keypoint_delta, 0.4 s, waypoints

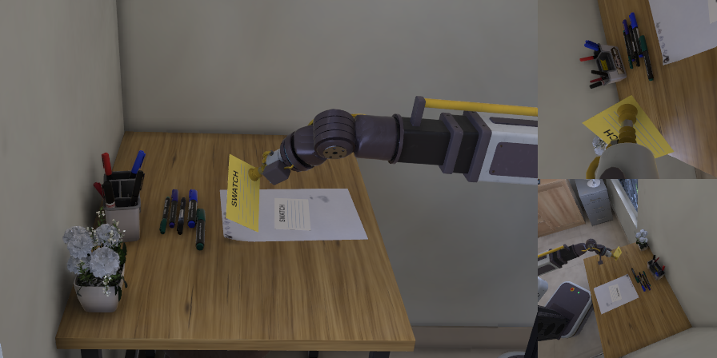R -3 598 1090, -68 63 37, 69 72 4, 0. Camera 786, 2 49 87, 100 -5 0

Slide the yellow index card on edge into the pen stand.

R426488545461413504451417518
